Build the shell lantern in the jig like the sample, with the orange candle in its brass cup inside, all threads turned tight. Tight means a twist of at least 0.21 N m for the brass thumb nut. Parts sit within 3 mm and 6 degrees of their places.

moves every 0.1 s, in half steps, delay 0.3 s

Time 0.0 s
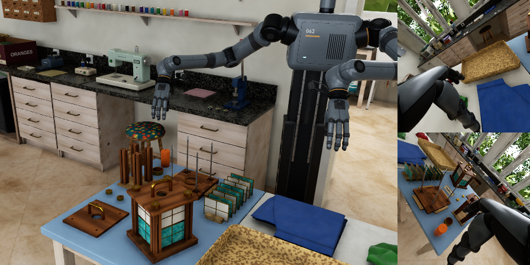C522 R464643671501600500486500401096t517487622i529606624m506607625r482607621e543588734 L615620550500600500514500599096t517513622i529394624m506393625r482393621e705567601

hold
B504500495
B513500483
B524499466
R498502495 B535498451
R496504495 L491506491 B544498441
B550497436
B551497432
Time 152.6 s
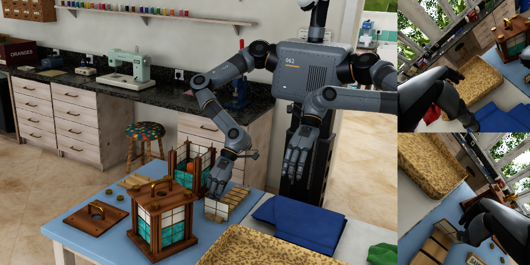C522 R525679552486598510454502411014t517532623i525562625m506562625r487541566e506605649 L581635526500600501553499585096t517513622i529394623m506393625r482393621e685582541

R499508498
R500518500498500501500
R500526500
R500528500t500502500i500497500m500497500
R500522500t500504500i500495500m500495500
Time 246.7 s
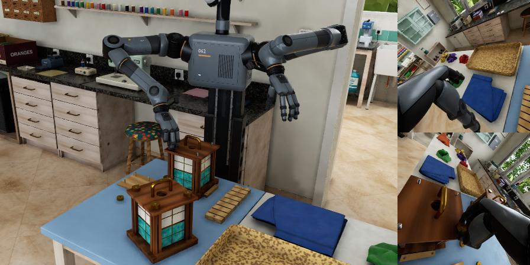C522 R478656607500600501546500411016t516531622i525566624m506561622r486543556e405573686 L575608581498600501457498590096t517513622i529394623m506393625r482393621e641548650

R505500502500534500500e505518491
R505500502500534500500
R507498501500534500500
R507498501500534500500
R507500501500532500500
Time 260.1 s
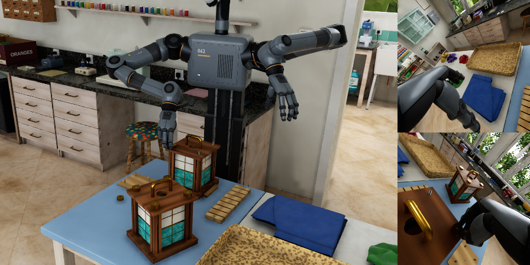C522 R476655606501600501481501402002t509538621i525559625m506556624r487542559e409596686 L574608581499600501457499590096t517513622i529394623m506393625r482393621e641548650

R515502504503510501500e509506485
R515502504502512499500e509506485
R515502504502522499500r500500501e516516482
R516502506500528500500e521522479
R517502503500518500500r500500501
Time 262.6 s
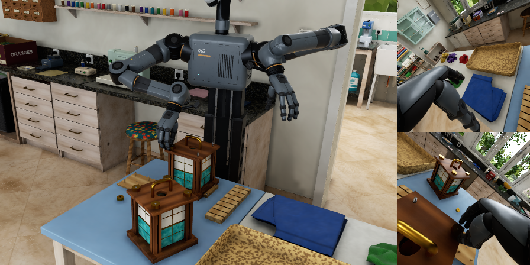C522 R476655606502600500452501412027t514524624i525567625m506567625r487540566e413600682 L575608581498600501457499590096t517513622i529394623m506393625r482393621e641548650

R498500501t499501500
hold
hold
hold
R508486503502500499500
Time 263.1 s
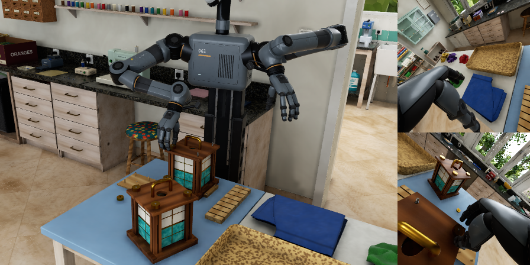C522 R476655606502600500452501412038t517519624i526573625m506574625r487540567e413600681 L575608581498600501457498590096t517513622i529394623m506393625r482393621e641548650

R512470503i500501500
R504454494500496500500
R491448480501492502500
R471478452501486502500
R459516424500480500500e496480495
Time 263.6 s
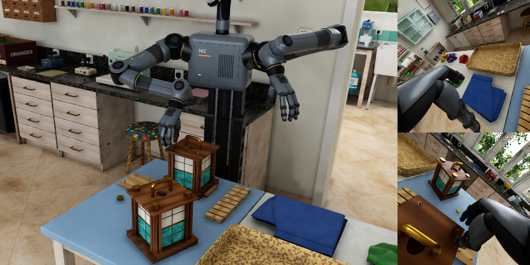C522 R478650606502600501453501412038t517520624i526573625m506574625r487540567e413600680 L575608581498600501457498590096t517513622i529394623m506393625r482393621e641548650

R451534412500476500500
R451538410500476500500
R451538412499476498500
R454538413497476499500
R454538413498476501500e520498467
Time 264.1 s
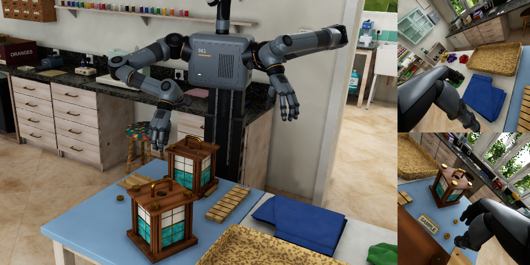C522 R469650589501600502468502405038t517520624i526574625m506574625r487540567e412594678 L575608581498600501457498590096t517513622i529394623m506393625r482393621e641548650

R452538414498474501500e524496461
R447542417498472501500e528500461
R444550429498468501500
R439562457498460501500
R434570490498454501500
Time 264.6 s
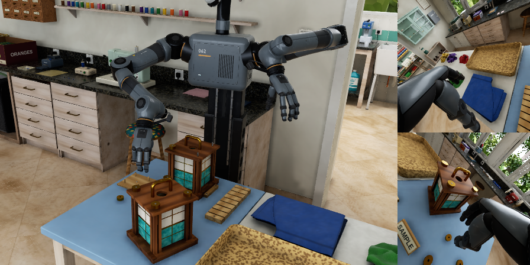C522 R456661565501600502492502400038t517520624i526574625m506574625r487540567e417594670 L575608581498600501457499590096t517513622i529394623m506393625r482393621e641549650

R437572526498452501500
R447568553498454501500
R453566570498458501500
R456560573498460501500
R465554564500464500500
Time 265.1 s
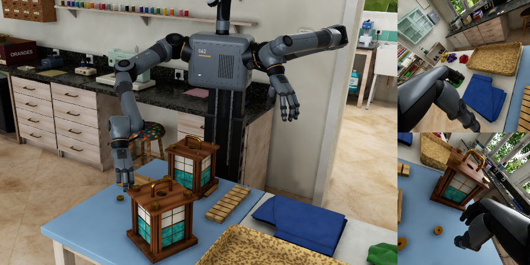C522 R440679562500600502532502405038t517520624i526574625m506574625r487540567e422595665 L575608581498600501457498590096t517513622i529394623m506393625r482393621e641549650

R474546549501472502500
R486534528501484502500
R494522511
hold
R500502500
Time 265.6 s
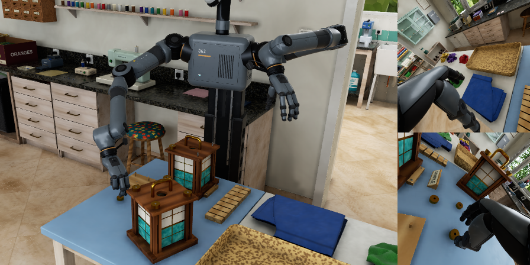C522 R430694578499600501560501420038t517520624i526574625m506574625r487540567e418602674 L575608581498600501457498590096t517513622i529394623m506393625r482393621e641549650

hold
hold
hold
R499512498501498497500
R499526498t500504500i500495500m500497500
R500528500501498497500t500506500i499493500m500495500
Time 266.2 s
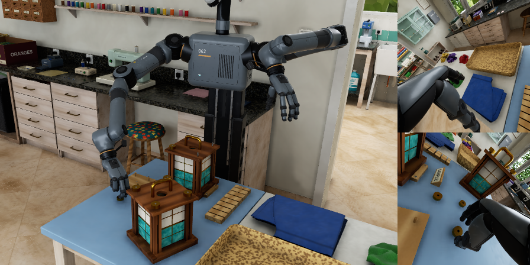C522 R430695579499600501561502421038t517520624i526574625m506574625r487540567e419604674 L575608581498600501457498590096t517513622i529394623m506393625r482393621e641549650

R500520500m500495500
Rt500505500i499493500m500494500
R500502500t500505500i499493500m500494500
Ri499493500m500494500
Rt500499500i500498499m500494500
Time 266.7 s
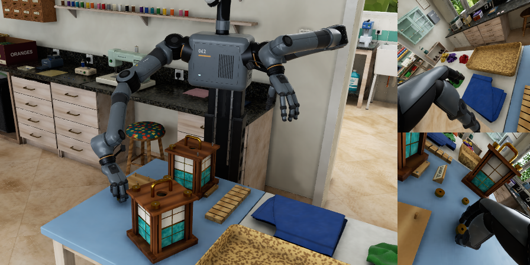C522 R430701579501600502562501422027t517525624i525567625m506569625r487540567e424608671 L575608581498600501457498590096t517513622i529394623m506393625r482393621e641549650

Rm500494500
Rt501506498i499494498m500499499
Rt501513497i499491498m500498498r500500498
Rt501517496i499491498m500497497r500500497
Rt501515497
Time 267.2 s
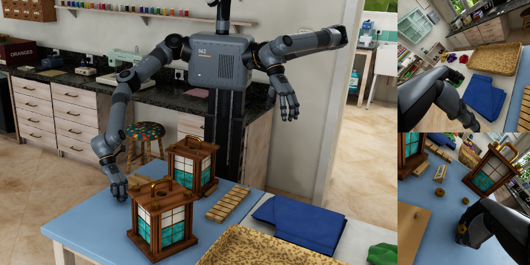C522 R430701579501600501562501421022t517524624i525564625m506561625r487540567e424608671 L575608581498600501457498590096t517513622i529394623m506393625r482393621e641549650

Ri499491498r500500497
R500498500m500495499r500500497
R500484500i499490497
R503466501500498500500m500495498r500500497
R518444505500482500500e473466508
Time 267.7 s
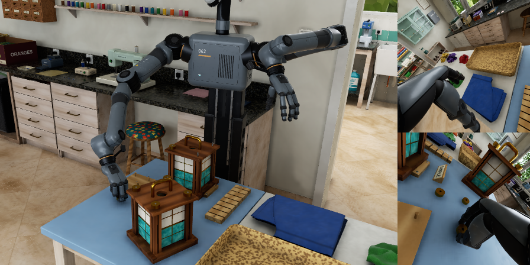C522 R430701579501600501562501421020t516527624i525563626m506562624r487540563e424608671 L575608581498600501457498590096t517513622i529394623m506393625r482393621e641549650

R535428510500464500500
R551422512500450500500t503516496r500501497
R563422513501440502500t503517496i499489497m500495498
R568424515501436502500t503519495m500494498
R567422516502434499500r500501499
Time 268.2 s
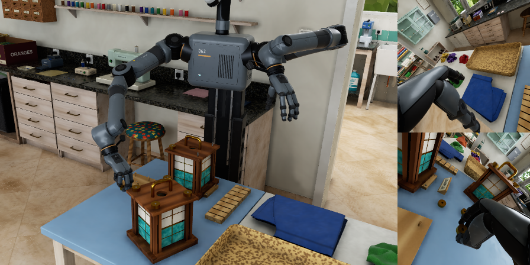C522 R435687580500600501575501434019t516526624i525562625m506562624r487541560e419602673 L575608581498600501457498590096t517513622i529394623m506393625r482393621e641549650

R567424522502434499500i499488496r500501499e509468472
R569424530502436499500t503518495e506464475
R567426540502438499500
R566430549502440499500
R563434557500444500500
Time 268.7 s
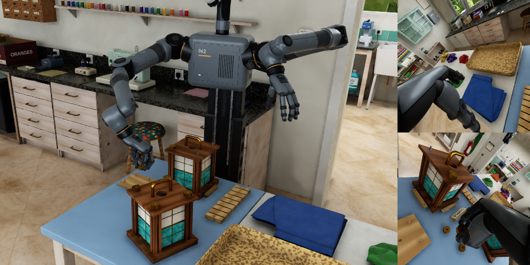C522 R453666585498600500599502489019t516527624i525563626m506562624r486542557e418594668 L575608581498600501457498590096t517513622i529394623m506393625r482393621e641549650

R559438563500448500500
R556442571503450501500e492472501
R555444574503452501500
R555446574502454499500
R555446574502452499500
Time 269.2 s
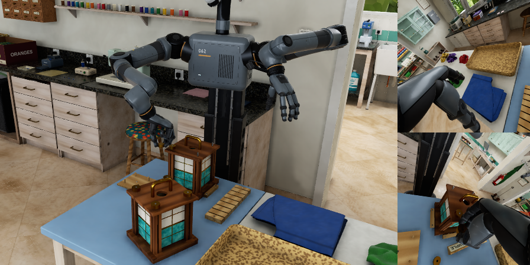C522 R470648600498600499591502541019t516527624i525563626m506562624r486542557e417587667 L575608581498600501457498590096t517513622i529394623m506393625r482393621e641549650

R554452574502448499500
R553458573502442499500e513486481
R546470563503438501500e524484470
R538484551503436501500
R528498538500434500500
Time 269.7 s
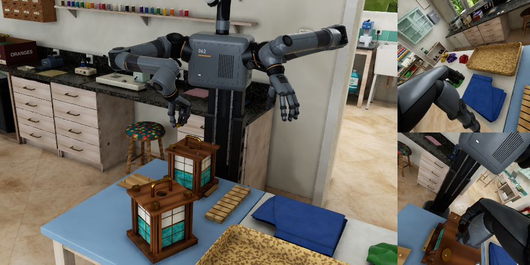C522 R485634620498600498562503578019t516527624i525563626m506562624r486542557e416582667 L575608581498600501457498590096t517513622i529394623m506393625r482393621e641549650

R521510528500434500500e531478466
R514518520501436502500e534446463
R508524514501436502500e536446464
R506532508501436502500e539462469
R503536503501436502500e541468470
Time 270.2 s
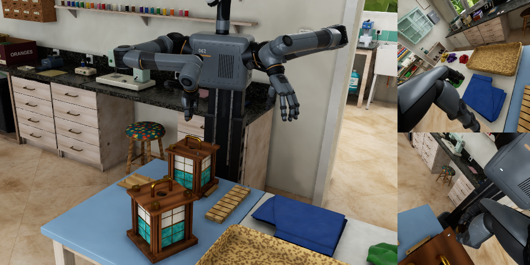C522 R493633631499600497505503600019t516527624i525563626m506562624r486542557e424578658 L575608581498600501457498590096t517513622i529394623m506393625r482393621e641548650

R500538500500436500500e538466476
R498540501500438500500e531480481
R499536503500442500500
R500530500500448500500e525494487
R500522500500464500500e524484489
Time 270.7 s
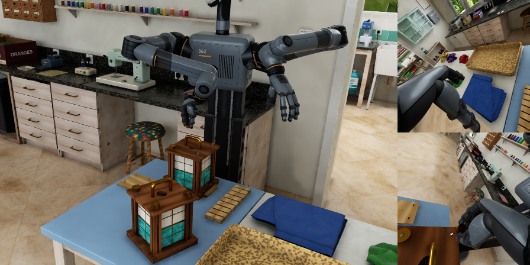C522 R494643632500600497446502584019t516527624i525563626m506562624r486542557e434566649 L575609581498600501457498590096t517513622i529394623m506393625r482393621e641549650

R500512500500480500500e513486494
R500504500500492500500e505492498
hold
hold
hold
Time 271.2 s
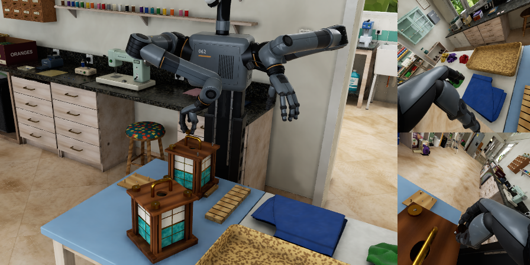C522 R494649633501600498420502560019t516527624i525563626m506562624r486542557e440564646 L575608581498600501457498590096t517513622i529394623m506393625r482393621e641549650

hold
R501500502
R499504503498500501500
R496508502496500502500
R496510502496500502500
R498512501
R498512501
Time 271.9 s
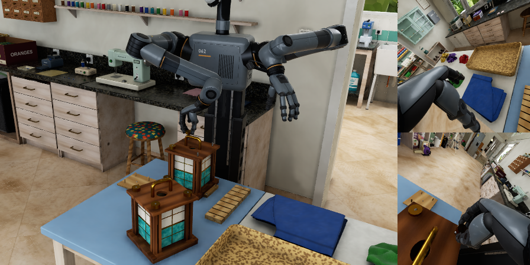C522 R494649633500600497420502560019t516527624i525563626m506562624r486542557e440564646 L575608581498600501457498590096t517513622i529394623m506393625r482393621e641549650

R500510500
R500510500
R500510500
R500510500
R500510500
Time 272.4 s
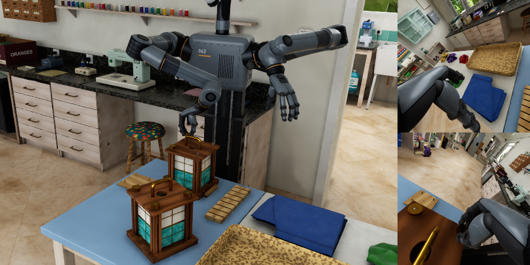C522 R494652633500600496420502560019t516527624i525563626m506562624r486542557e441565646 L575608581498600501457498590096t517513622i529394623m506393625r482393621e641549650

Rt504518495
R500500500
hold
hold
hold
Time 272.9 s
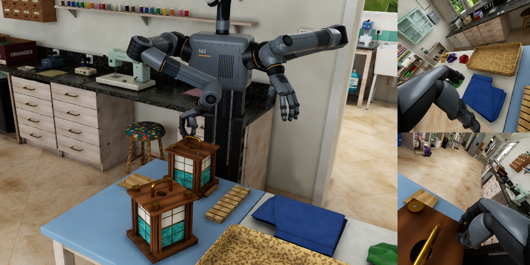C522 R494654633500600495420502560019t516527624i525562625m506562624r486542557e441567646 L575608581498600501457499590096t517513622i529394623m506393625r482393621e641549650

hold
hold
R500500500500548500500t502512497i499492498m500496499
R500500500500596500500t501503500i500498500m500499500
R500500500500614500500t500499500i500501500m500501500e463512521
R500502500498614501500t500499500m500501500
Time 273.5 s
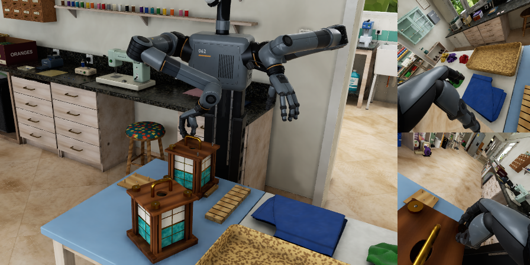C522 R494654633499600495423502563019t517527624i525563625m506562624r486542557e441567646 L575608581498600501457498590096t517513622i529394623m506393625r482393621e641549650

R502502499498614501500
R502500499499616498500e437502546
R500498500499616498500m500499499
R499500498499614498500e436484562
R501500497499614498500
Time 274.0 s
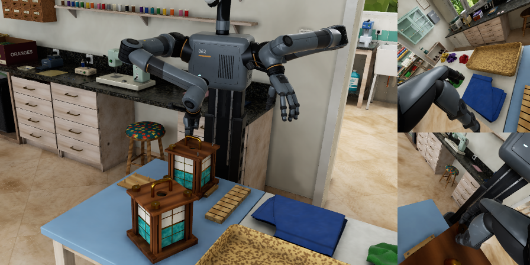C522 R494655633494600498519503598023t516525624i525564626m506564625r486542557e431571652 L575608581498600501457498590096t517513622i529394623m506393625r482393621e641549650

R501498497498612501500
R499500498498604501500t500502500m500497499e458468563
R499500498497594499500
R499498498499572498500t500497500i500505499m500504500r500500501
R500498500499534498500i501508498m500506499r500499505
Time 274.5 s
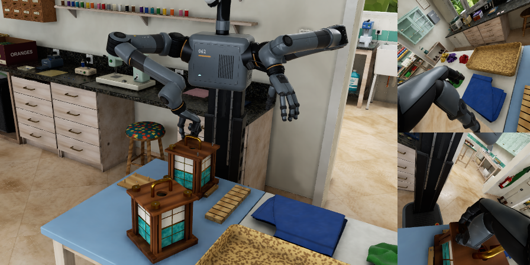C522 R494655633494600504595504530023t516525624i525565626m506564624r486542557e414566669 L575608581498600501457498590096t517513622i529394623m506393625r482393621e641549650

R500500500497490499500t501497499m500506499r500498506
R500502500497446499500t501499500i500503500m500504500r500498507e508534479
R500500500499416498500t501501500i500499501m500501501r500499505
R501498502499400498500t500501500r500500504
R501498502498394496500e544528436
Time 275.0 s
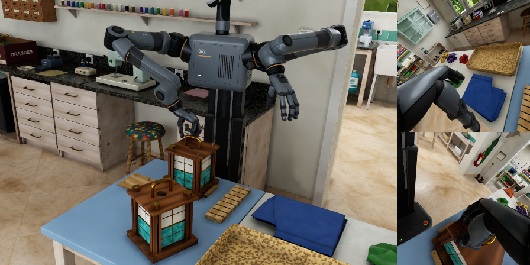C522 R494655633496600504600504500032t517523624i526572624m506570624r487541562e410561676 L575608581498600501457499590096t517513622i529394623m506393625r482393621e641549650

R500500500500392496500
R500498500499392498500e557514437
R500500500500392500500
R500500500501390502500e567502443
R500500500501390502500e565488449
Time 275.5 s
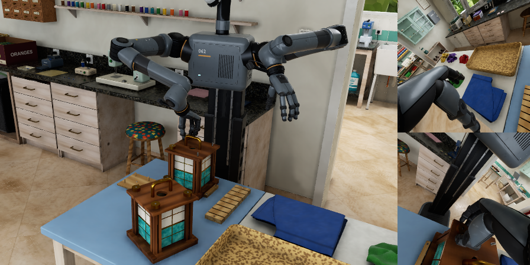C522 R494655633499600499557501582031t517523624i526570625m506570625r487541566e419571663 L575608581498600501457498590096t517513622i529394623m506393625r482393621e641549650

R500498500501392502500e561480459
R498498501500392500500
R498500501498392501500t500502500i500497500m500497500e542484476
R498500501499392503500t500506499i500496499m500497499
R498500501501402502500t500503500i500496500m500497500
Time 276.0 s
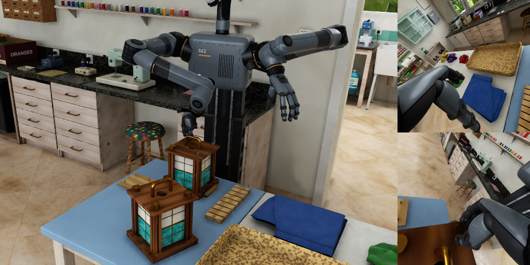C522 R494654633501600499459501591030t517523624i526570625m506570625r487541566e435570649 L575608581498600501457498590096t517513622i529394623m506393625r482393621e641548650

R500500500500444500500i500498500m500499500
R500500500498494501500t501513496i499493498m500494498r500500499
R498500501498546501500t503527491i499487496m500488495r500500497e495502502
R498500501500586500500t504532487i499484494m500486494
R498500501500602500500t504529489i499485495m500490496r500500497
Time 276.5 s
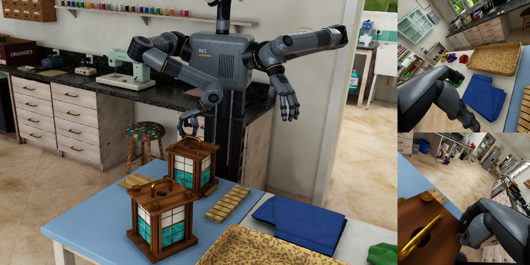C522 R494654633501600500407501538024t517526624i525567625m506567624r487541566e442567645 L575608581498600501457498590096t517513622i529394623m506393625r482393621e641548650

R498498501500606500500i499484495m500489496r500500497e464512518
R498498501498606501500t505526490i499485495m500490496
R499500503498606501500t505523492i499486496m500491497r500500497e451504531
R499500503499606498500t505519494i499489497m500493498r500500497
R498498501499606498500t505516495i499491497m500495498e437498550
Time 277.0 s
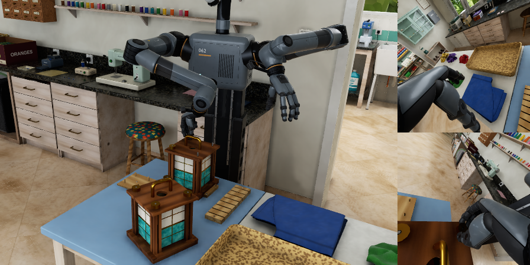C522 R494655632500600499466501594018t515530623i525565624m506563623r487541562e437570648 L575608580498600501457498590096t517513622i529394623m506393625r482393621e641548650

R498500501500604500500t504514496i499492498m500496499r500501497
R498500501500604500500t503512497i499493498m500497499e440486562
R498500501497606499500t502510497
R498500501498604501500t502511497r500501499e448472570
R498500501498602501500
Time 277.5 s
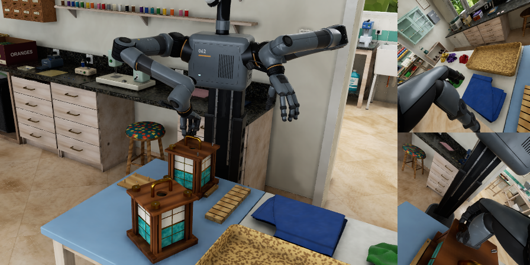C522 R494655633498600500561502580019t517529623i525566624m506563623r487541558e422570659 L575608581498600501457498590096t517513622i529394623m506393625r482393621e641549650

R500500500497594499500t502509498i499494499m500497499e475454551
R500498500499556498500t501503500i500498500m500499500
R500500500499512498500t500499500i500501500m500501500r500499500
R500502500500462500500t500499500i500501500m500501500e503530488
R500500500500420500500t500498500i500502500m500502500
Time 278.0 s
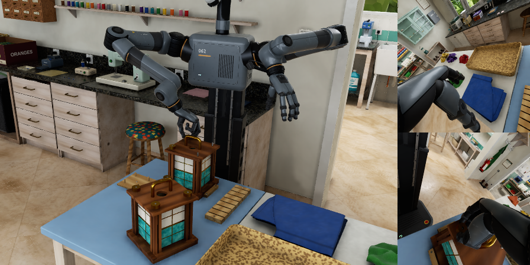C522 R494655633497600501600503501020t516529623i525566625m506564624r486542556e410562676 L575608581498600501457498590096t517513622i529394623m506393625r482393621e641549650

R500500500502402499500t500498500i500502500m500503500
R501500502502396499500t500498500i500503500e546526433
R501500502500396500500i500501500m500502500
R500498500500396500500t500499500r500500501e558512434
R500500500501396502500t500499500m500502500r500499505
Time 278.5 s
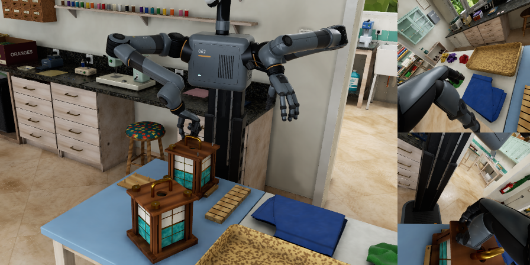C522 R494655633498600500584502554025t516526623i525569625m506567624r487541557e413568670 L575608581498600501457499590096t517513622i529394623m506393625r482393621e641549650

R500500500499396503500t500498500r500500507e561502446
R499500498498394501500r500499506e561492450
R499500498500394500500i500501500e561478459
R500500500499396503500m500501501r500499503
R498500501499396503500t501502501i500498500m500499501r500500503
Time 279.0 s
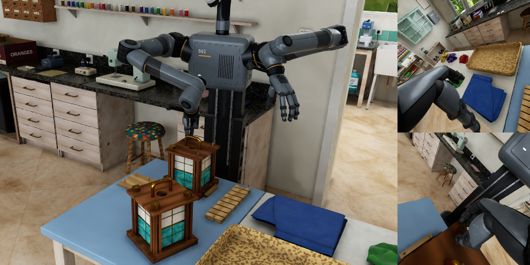C522 R494655633500600499499501600029t516524623i526569625m506569624r487541562e429572653 L575608581498600501457498590096t517513622i529394623m506393625r482393621e641549650

R498500501500396500500t501503500i500497499m500499500e535482484
R499500498500400500500t501511498i499493499m500495499r500501499 Le500500500
R500500500498436501500t500504500i500496500m500496500r500500501
Rt500508498i500497499m500497499r500499500
Rt502521493i499491497m500492496r500500498
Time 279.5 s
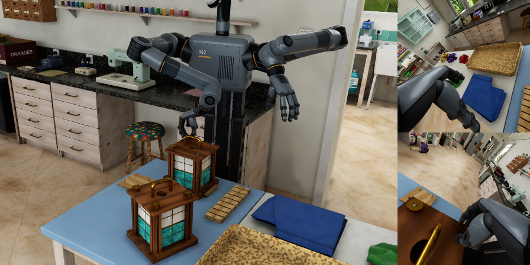C522 R494655633501600500416501554026t517526624i525568624m506569624r487540566e441567646 L575609581498600501457498590096t517513622i529394623m506393625r482393621e641550650

Rt503534485i499485494m500486493r500500497
Rt503530488i499486496m500488495r500500497
Rm500487495r500500497
R497500503500506500500t503527490m500488496r500500497
R497500503500540500500t502524491i499488496m500489496r500500497
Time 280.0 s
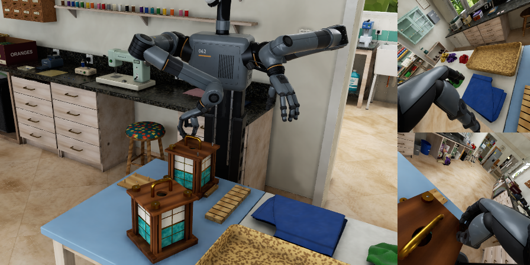C522 R494655632501600500407501537018t517530623i525564624m506565623r487540564e443564645 L575608580498600501457498590096t517513622i529394623m506393625r482393621e641549650

R497500503500580500500t502521493i499491497m500491497r500500497
R497500503500602500500t501517495i499493498m500493498
R499500503499608498500t501515495i500494498m500494498r500501498
R499502503499606498500t501513496i500495498m500495498r500501498e458510524
R500502504500604500500t501512497i500495499
